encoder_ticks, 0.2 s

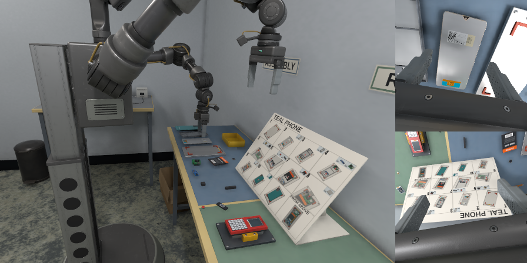R joints 146 31 -140 91 -77 45 134, 517 -366 399, 0 0 -100, 0 100 0, 110. L joints 100 10 -122 95 -59 8 -14, 521 105 64, 0 0 -100, -14 -99 0, 88. Torso joints 750. Base. Camera 71 -947 500, 35 87 -35, 93 -35 6
3711,2405,460,3083,1168,2559,3569,110,3190,2157,655,3126,1382,2137,1892,88,750,0,0,2048

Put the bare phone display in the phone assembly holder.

3710,2404,459,3081,1168,2560,3568,110,3164,2155,646,3111,1393,2119,1883,88,750,0,0,2048
